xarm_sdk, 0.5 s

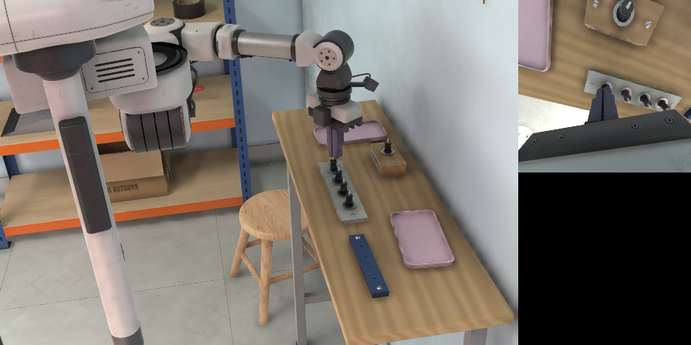R 613 126 857, 1 0 -100, 33 -94 0, 1. Base. Camera 120 -1015 1579, 23 82 -52, 95 -31 -7
arm.set_servo_cartesian([613.4, 126.0, 856.9, 179.8, -0.3, 19.4])
arm.set_gripper_position(11)
base.move(0.0, 0.0, 0.0)

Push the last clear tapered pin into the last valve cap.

arm.set_servo_cartesian([613.6, 126.1, 849.1, 179.8, -0.3, 19.4])
arm.set_gripper_position(33)
